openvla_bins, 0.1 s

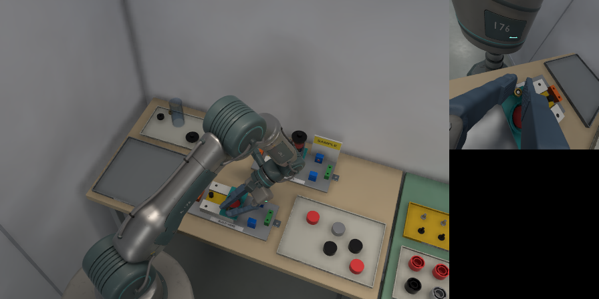R 3 178 1355, -73 60 33, -45 -79 42, 15. Base. Camera 1261, -2 -61 -79

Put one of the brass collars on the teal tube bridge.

128 129 129 128 128 128 29 128 128 128
